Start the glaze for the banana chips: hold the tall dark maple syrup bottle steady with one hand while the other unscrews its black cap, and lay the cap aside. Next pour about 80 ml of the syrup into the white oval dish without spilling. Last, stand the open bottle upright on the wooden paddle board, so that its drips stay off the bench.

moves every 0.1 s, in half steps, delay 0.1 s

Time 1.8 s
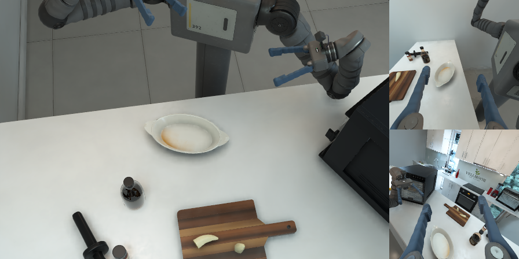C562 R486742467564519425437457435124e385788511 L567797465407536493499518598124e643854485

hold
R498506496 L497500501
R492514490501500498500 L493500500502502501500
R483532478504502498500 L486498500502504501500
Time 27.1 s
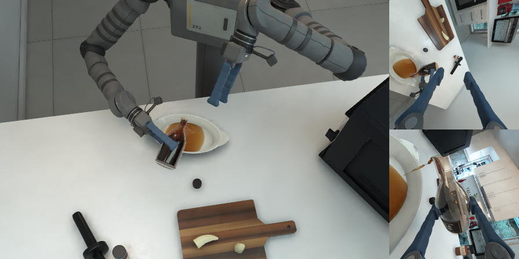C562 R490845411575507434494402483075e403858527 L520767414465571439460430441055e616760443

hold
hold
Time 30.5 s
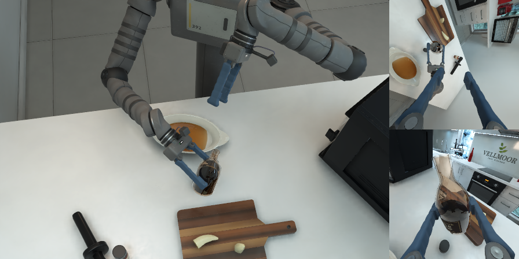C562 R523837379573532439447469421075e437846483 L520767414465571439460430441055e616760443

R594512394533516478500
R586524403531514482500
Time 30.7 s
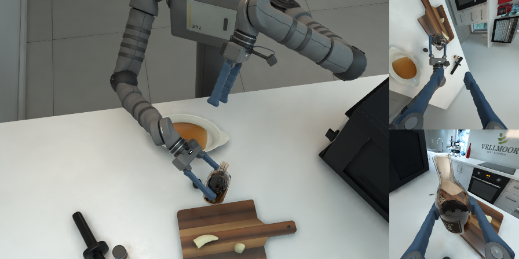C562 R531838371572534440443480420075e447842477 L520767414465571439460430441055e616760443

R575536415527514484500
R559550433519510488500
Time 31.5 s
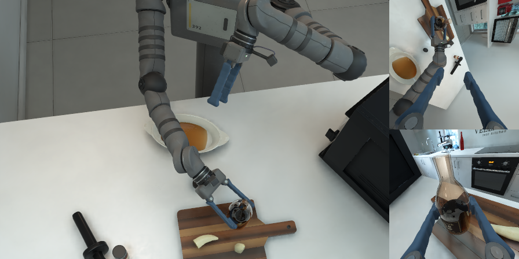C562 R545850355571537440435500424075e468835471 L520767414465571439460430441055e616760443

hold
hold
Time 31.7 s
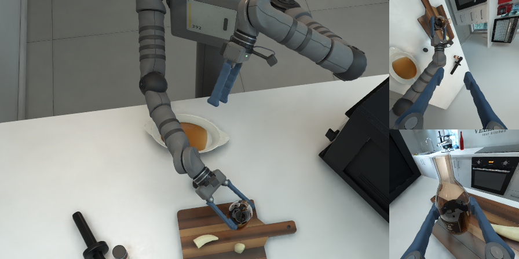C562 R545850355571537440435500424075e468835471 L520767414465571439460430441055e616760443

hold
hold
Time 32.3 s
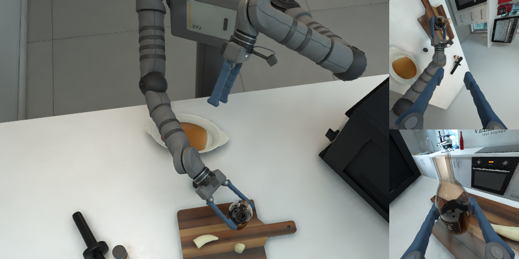C562 R545850355571537440435500424075e468835471 L520767414465571439460430441055e616760443

R500502500
R500508500500500500500
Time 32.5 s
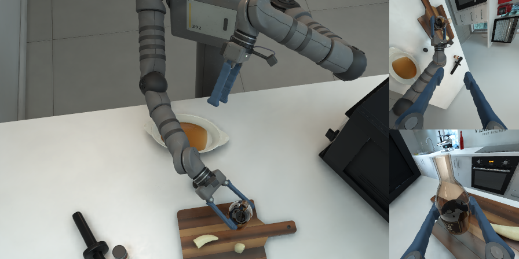C562 R545850355571537440435500424075e468834471 L520767414465571439460430441055e616760443

R499518502
R499524502
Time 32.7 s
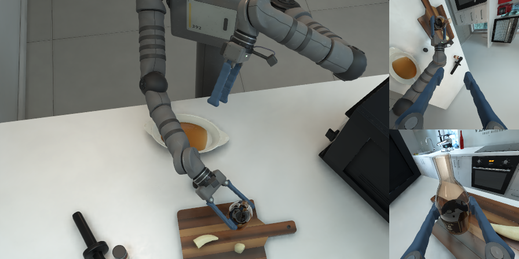C562 R545851355571537440435500424075e469835471 L520767414465571439460430441055e616760443

R499524502
R500520500
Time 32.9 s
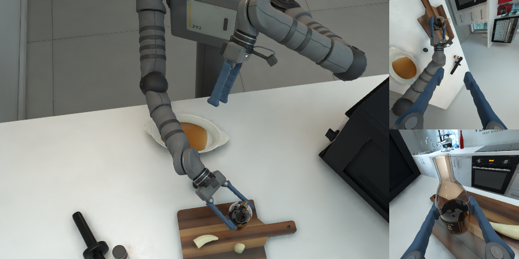C562 R545853355571537440435500424075e469835471 L520767414465571439460430441055e616760443

hold
R500506500
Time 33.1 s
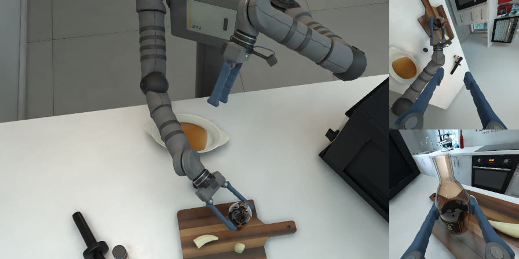C562 R545855355571537440435500424075e469836472 L520767414465571439460430441055e616760443

hold
hold
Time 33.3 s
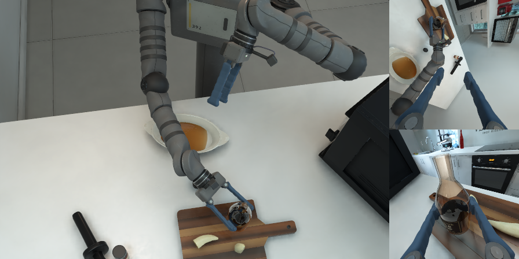C562 R545855355571537440435500424075e469836472 L520767414465571439460430441055e616760443

R500498500
hold
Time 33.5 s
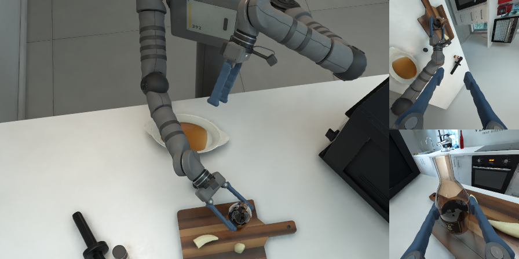C562 R545855355571537440435500424075e469836472 L520767414465571439460430441055e616760443

hold
hold
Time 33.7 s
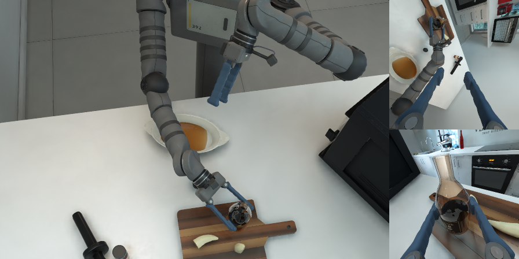C562 R545855355571537440435500424075e469836472 L520767414465571439460430441055e616760443

hold
hold
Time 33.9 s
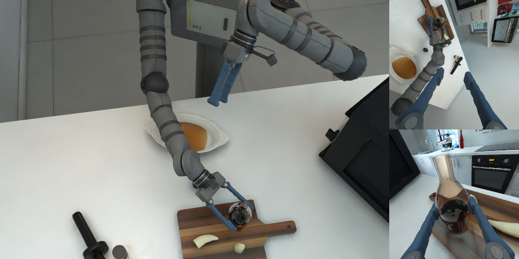C562 R545855355571537440435500424075e469836472 L520767414465571439460430441055e616760443

hold
hold
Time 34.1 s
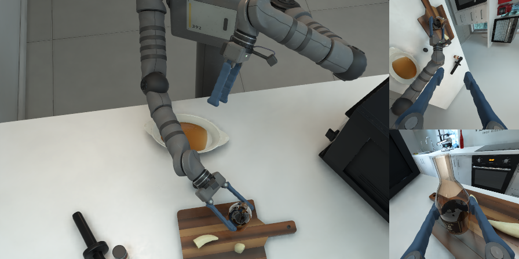C562 R545855355571537440435500424075e469836472 L520767414465571439460430441055e616760443

hold
R500500500500500500540
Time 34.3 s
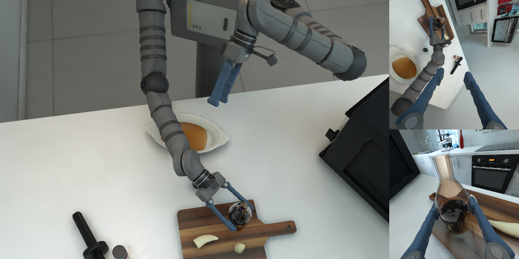C562 R545855355571537440435500424075e469836472 L520767414465571439460430441055e616760443

R500500500500500500540
R500500500500500500540
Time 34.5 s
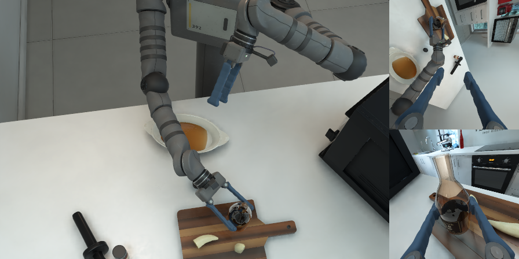C562 R545855355571537440435500424075e469836472 L520767414465571439460430441055e616760443

R500500500500500500540
R500500500500500500540
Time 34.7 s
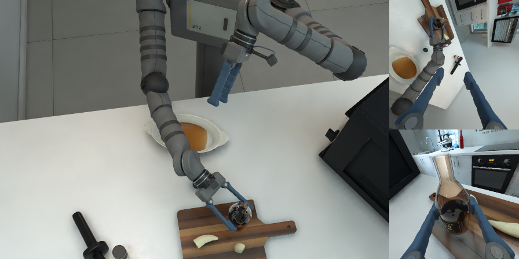C562 R545855355571537440435500424079e469836472 L520767414465571439460430441055e616760443

R500502500500500500535
hold
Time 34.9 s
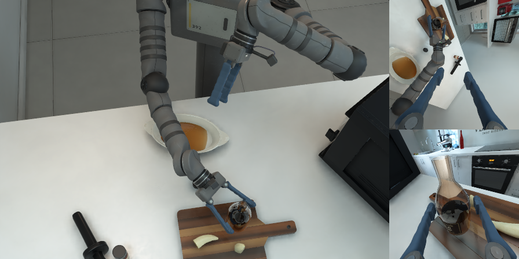C562 R545855355571537440435500424123e469836472 L520767414465571439460430441055e616760443

hold
R496500502
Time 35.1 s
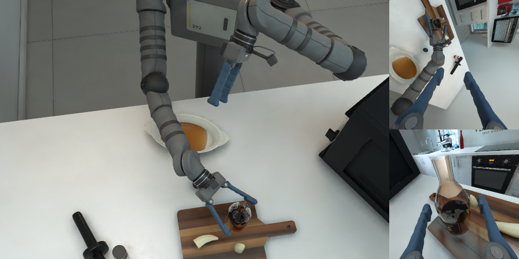C562 R545855355571537440435500424124e469836472 L520767414465571439460430441055e616760443

R490498508
R479492518
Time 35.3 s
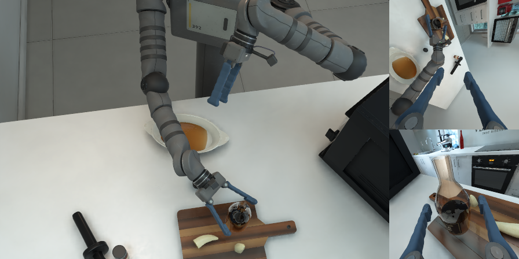C562 R545855355571537440435500424124e469836472 L520767414465571439460430441055e616760443

R464482531
R449468543
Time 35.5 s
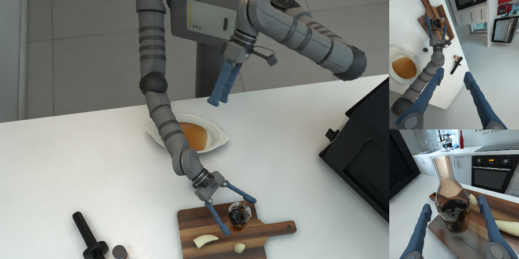C562 R544854356571537440435500424124e465838473 L520767414465571439460430441055e616760443

R436456556
R429448564
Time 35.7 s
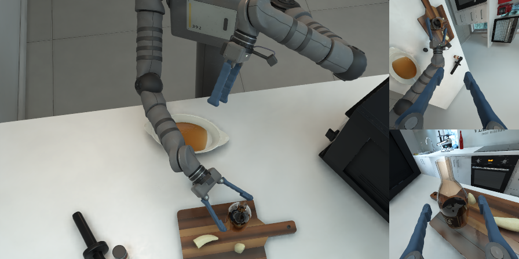C562 R539851359571537439435500424124e458841475 L520767414465571439460430441055e616760443

R430442565
R437446557
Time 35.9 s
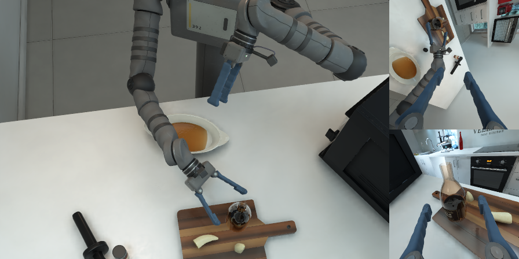C562 R534847364570537439435500424124e450843477 L520767414465571439460430441055e616760443

R453456544
R470470528
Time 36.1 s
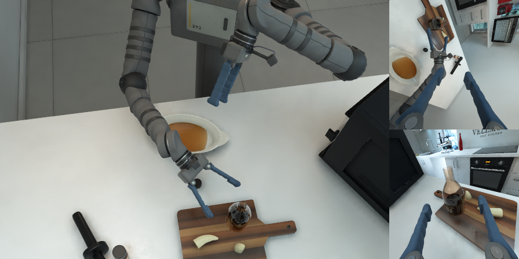C562 R529843369570537439435500424124e444844479 L520767414465571439460430441055e616760443

hold
hold
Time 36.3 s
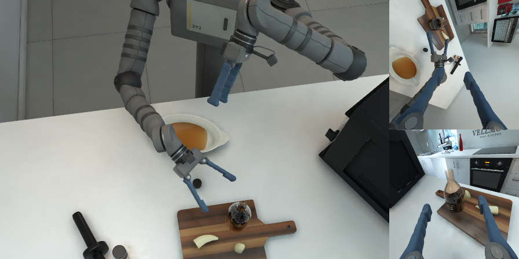C562 R526841371571537440435500424124e442844480 L520767414465571439460430441055e616760443

hold
hold
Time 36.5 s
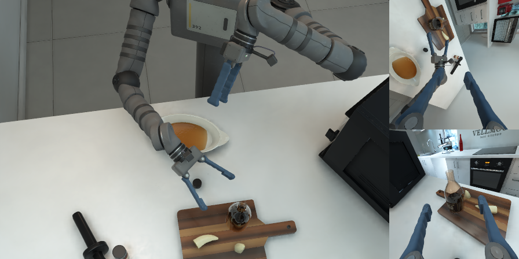C562 R526840371571537440435500424124e442844480 L520767414465571439460430441055e616760443

hold
hold
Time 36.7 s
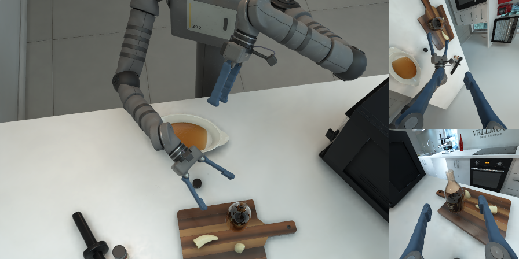C562 R526840371571537440435500424124e442844480 L520767414465571439460430441055e616760443

hold
hold
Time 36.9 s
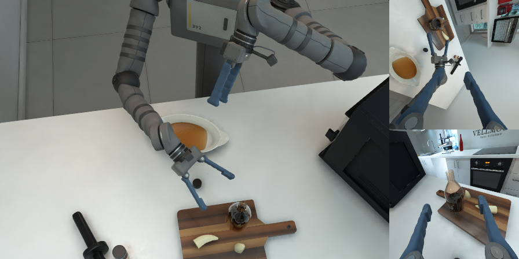C562 R526840371571537440435500424124e442844480 L520767414465571439460430441055e616760443

hold
hold
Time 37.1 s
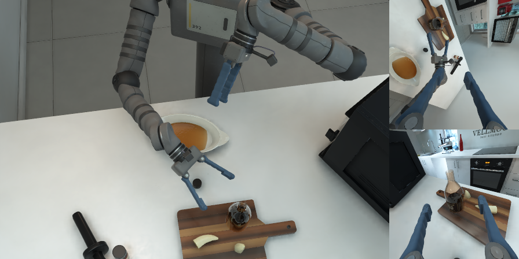C562 R526840371571537440435500424124e442844480 L520767414465571439460430441055e616760443

hold
hold
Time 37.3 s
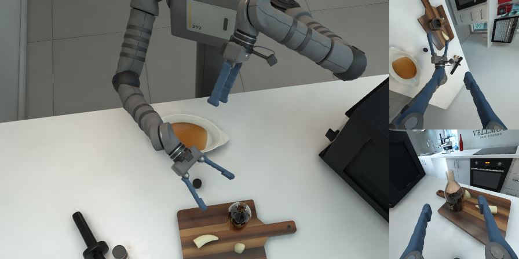C562 R526840371571537440435500424124e442844480 L520767414465571439460430441055e616760443

hold
hold
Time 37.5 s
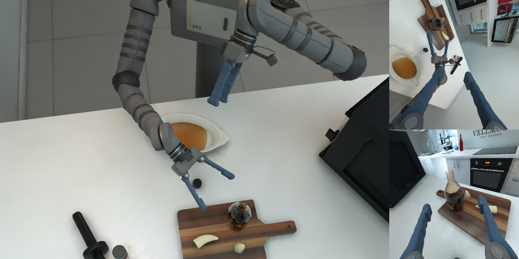C562 R526840371571537440435500424124e442844480 L520767414465571439460430441055e616760443

hold
hold
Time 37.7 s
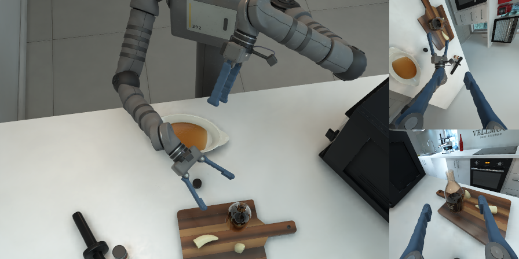C562 R526840371571537440435500424124e442844480 L520767414465571439460430441055e616760443

hold
hold
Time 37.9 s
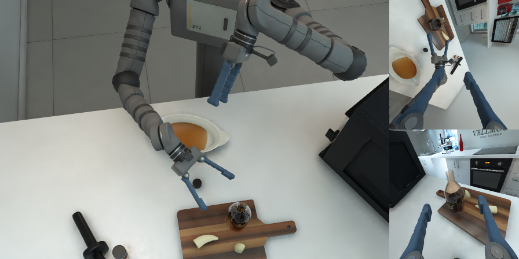C562 R526840371571537440435500424124e442844480 L520767414465571439460430441055e616760443

done
